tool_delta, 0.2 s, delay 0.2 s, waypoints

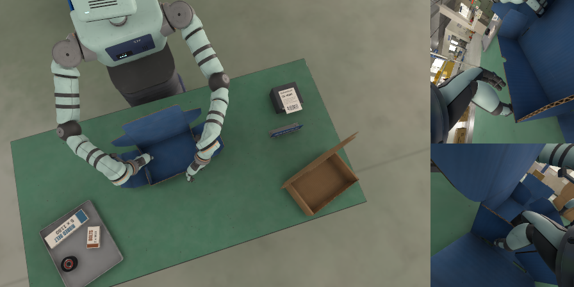R -314 1232 245, -12 96 24, 90 0 44, 0, tips 11 32 104, 15 41 105, 1 43 105. L -78 1190 168, 15 98 -15, 73 -1 68, 44, tips 12 -11 105, 18 -67 105, 3 -68 106. Base. Camera 1259, 0 97 25, 100 0 0

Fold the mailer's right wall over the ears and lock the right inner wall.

R499500504500498501501t501520491i501489495m503490494 L519509488500500500499t500500500i500500500m500500500 B500500500
